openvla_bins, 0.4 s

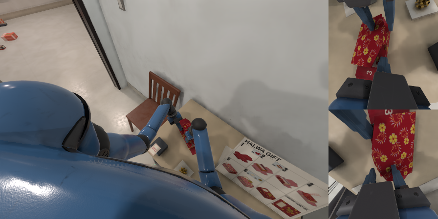R 178 202 803, -1 55 84, 92 -33 22, 46. L 119 139 868, 46 80 37, -88 48 5, 0. Base. Camera 866, 0 -55 -84

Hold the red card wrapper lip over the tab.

130 131 135 125 123 131 125 124 130 128 133 136 121 1 128 128 128
